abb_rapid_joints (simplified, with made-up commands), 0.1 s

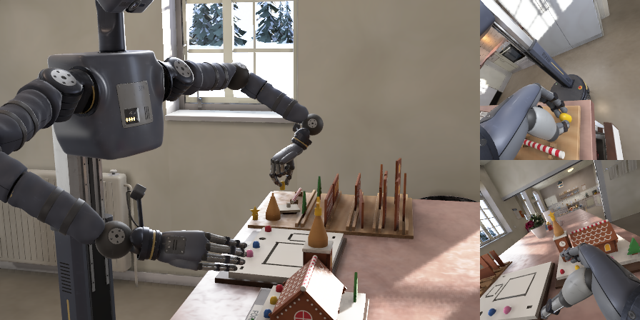R joints 53 70 -89 96 -145 -22 -84, 533 -234 1024, 13 89 -44, 98 -4 20, 96, tips 15 -12 123, 21 106 124, 4 106 125, -13 107 122, -28 104 102. L joints 38 89 -71 77 117 -90 -152, 260 571 950, 0 0 -100, 67 74 0, 11, tips 16 -31 124, 24 -58 125, 7 -57 125, -10 -40 63, -21 -39 57. Torso joints 824. Base. Camera 1211 -1238 1480, -51 83 -22, 85 52 -2
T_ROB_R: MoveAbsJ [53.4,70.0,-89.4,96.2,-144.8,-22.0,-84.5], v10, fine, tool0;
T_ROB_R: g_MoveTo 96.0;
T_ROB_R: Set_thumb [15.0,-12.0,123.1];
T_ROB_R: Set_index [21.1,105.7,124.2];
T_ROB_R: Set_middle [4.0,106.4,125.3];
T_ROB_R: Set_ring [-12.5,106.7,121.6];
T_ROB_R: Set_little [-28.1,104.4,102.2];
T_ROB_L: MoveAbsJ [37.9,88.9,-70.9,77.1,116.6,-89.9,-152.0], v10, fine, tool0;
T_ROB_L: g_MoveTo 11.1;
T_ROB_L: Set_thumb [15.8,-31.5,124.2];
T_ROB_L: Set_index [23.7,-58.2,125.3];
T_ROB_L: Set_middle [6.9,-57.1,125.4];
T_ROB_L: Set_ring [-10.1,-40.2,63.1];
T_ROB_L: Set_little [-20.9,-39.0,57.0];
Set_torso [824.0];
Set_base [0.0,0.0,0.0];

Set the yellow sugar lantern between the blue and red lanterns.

T_ROB_R: MoveAbsJ [53.4,70.0,-89.5,96.1,-144.8,-22.0,-84.4], v10, fine, tool0;
T_ROB_R: Set_index [21.1,105.6,124.3];
T_ROB_R: Set_ring [-12.6,106.7,121.6];
T_ROB_L: MoveAbsJ [39.0,90.5,-69.5,80.2,117.1,-91.5,-149.3], v150, fine, tool0;
T_ROB_L: g_MoveTo 0.0;
T_ROB_L: Set_thumb [16.3,-39.5,121.9];
T_ROB_L: Set_index [22.8,-54.0,124.0];
T_ROB_L: Set_middle [6.5,-52.1,123.2];
T_ROB_L: Set_ring [-10.2,-40.3,60.8];
T_ROB_L: Set_little [-20.2,-39.8,54.6];
